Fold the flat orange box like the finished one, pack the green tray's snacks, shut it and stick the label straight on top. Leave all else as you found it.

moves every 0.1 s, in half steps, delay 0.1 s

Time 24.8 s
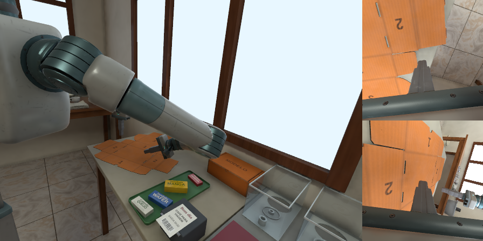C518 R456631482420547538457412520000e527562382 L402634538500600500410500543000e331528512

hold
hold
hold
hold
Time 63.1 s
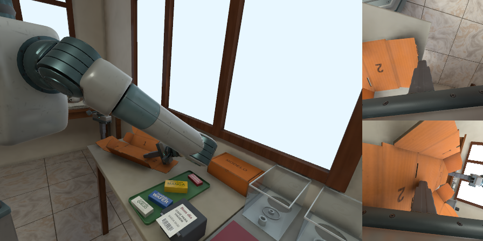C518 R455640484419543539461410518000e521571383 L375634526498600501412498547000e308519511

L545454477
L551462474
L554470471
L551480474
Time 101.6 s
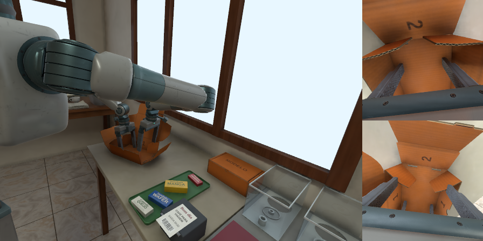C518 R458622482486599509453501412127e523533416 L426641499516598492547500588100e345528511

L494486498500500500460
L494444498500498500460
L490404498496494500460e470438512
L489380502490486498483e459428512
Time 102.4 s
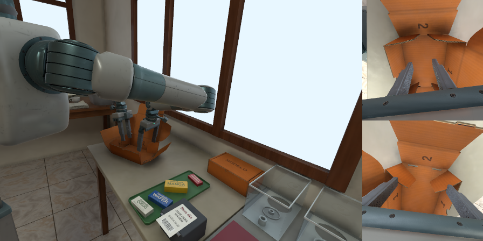C518 R458622483485599509453501412127e523533416 L423619500518597486536506593050e335515513

L462424511471466497500
L456438515474466496500
L449454521474466496500
L443472525474466496500
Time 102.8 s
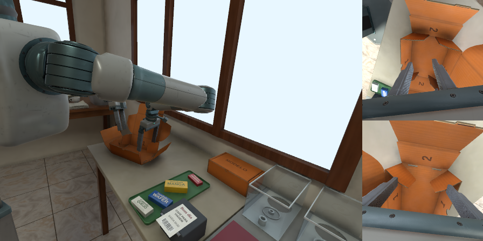C518 R458622483485599509453501412127e523534416 L415603502525593474515523596050e317510513

L438486528471466497500
L437492531472466496500
L433496534474466496500e426522480
L433498534474466496500e429518479
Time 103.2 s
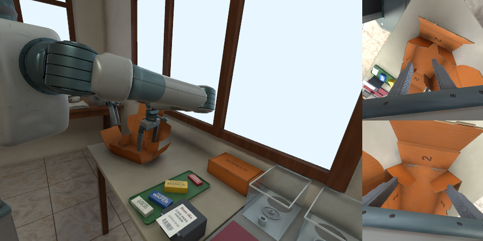C518 R458622483485599509453501412127e523534416 L405601507533588465498537593050e306513511

L435498535474466496500
L436502533474466496500
L443502532474466496500
L450508530474466496500
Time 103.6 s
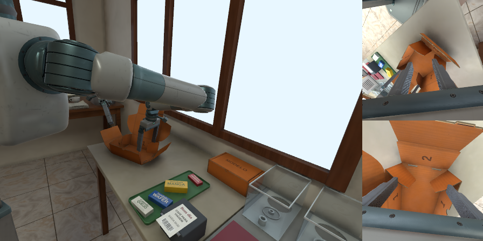C518 R458622483486599509453501412127e523533416 L394600513543581460480552583050e293517507

L458516525474466496500
L465522523473466498500
L471526521474466496500
L476530519474466496500e482532487
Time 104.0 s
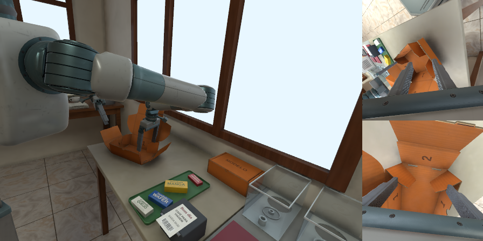C518 R458622483486599509453501412127e523533416 L385603518553573457466565568050e284522503

L478534517474466496500e485532488
L481536516474466496500
L483542517474466496500
L485550516475466497500
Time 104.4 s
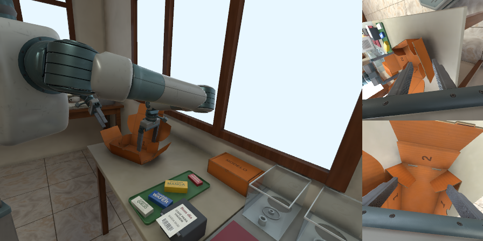C518 R458622483486599509453501412127e523533416 L381608522563565457456575548050e281527500

L496570509479472498500e501574481
L504584501485480499500e510592478
L508568497492490499500e515574484
Le510540491
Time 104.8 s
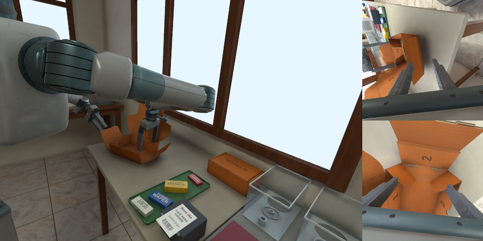C518 R458622483486599509453501412127e523533416 L379620524571558461450581530050e280538497

hold
hold
hold
L503500499
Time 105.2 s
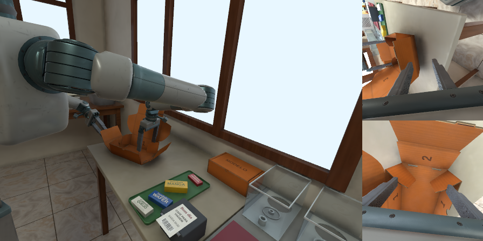C518 R458622483486599509453501412127e523533416 L380624524572557461450582527050e281543496

hold
hold
L505500498
hold
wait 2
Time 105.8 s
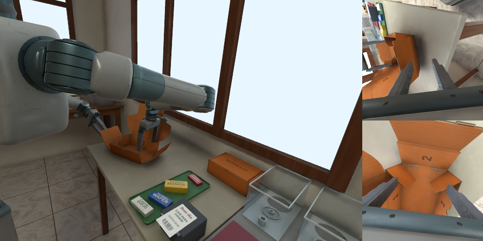C518 R458622483486599509453501412127e523533416 L380624524572557461450582527050e281543496

L530506484
L556510470
L578510457
L583506457e534510513
L584500455e537506516
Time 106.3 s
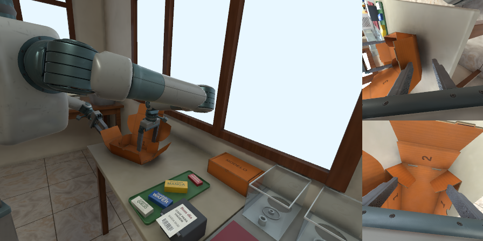C518 R458622483486599509453501412127e523533416 L387626520572557461450582527050e284545497

L583496457e539502517
L580482458
L578470457
L576464458502500505500
